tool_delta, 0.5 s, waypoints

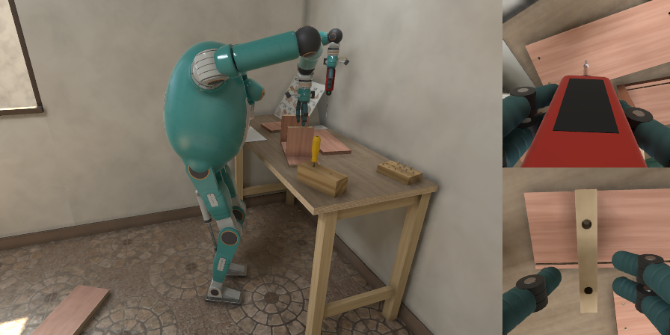R 232 376 1359, 0 100 0, -6 0 100, 40, tips 0 -29 146, 12 28 147, -12 29 147. L 407 264 1641, 0 100 2, -22 2 -98, 35, tips 0 25 145, 12 -27 146, -12 -26 146. Base. Camera 1325, 0 41 91, 100 -1 0

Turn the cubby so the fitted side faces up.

R500500540500500498486t500508498i500493499m500493499 L501501500500500500486t500457475i500541479m500539480 B500500500
